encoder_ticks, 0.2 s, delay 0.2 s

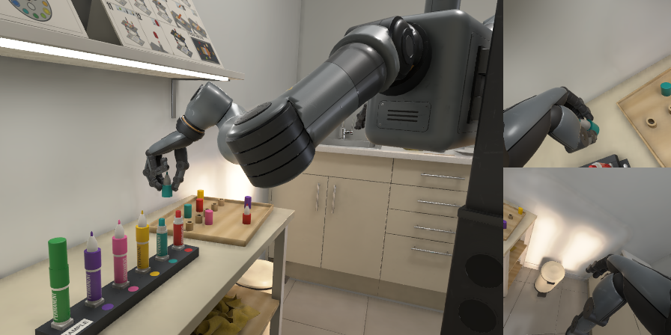R joints 48 147 -79 130 -48 22 159, 380 -424 282, 0 -1 -100, 100 -1 0, 96, tips 17 -13 122, 29 106 123, 6 107 125, -18 107 121. L joints -7 62 -11 130 22 -82 73, 481 370 158, 1 0 -100, -83 -55 0, 16, tips 17 -30 123, 25 -63 124, 6 -63 124, -14 -43 56. Torso joints 685. Base. Camera -230 814 358, 69 -70 -18, -71 -71 4
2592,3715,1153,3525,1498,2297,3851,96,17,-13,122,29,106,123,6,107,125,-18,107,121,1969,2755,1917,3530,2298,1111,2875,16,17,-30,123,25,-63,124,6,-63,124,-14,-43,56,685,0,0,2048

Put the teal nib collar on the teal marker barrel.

2592,3716,1154,3526,1498,2296,3852,96,17,-13,122,29,106,124,6,107,125,-18,107,121,1903,2690,1991,3570,2237,857,3109,2,19,-45,119,24,-54,122,6,-57,121,-13,-43,56,685,0,0,2048
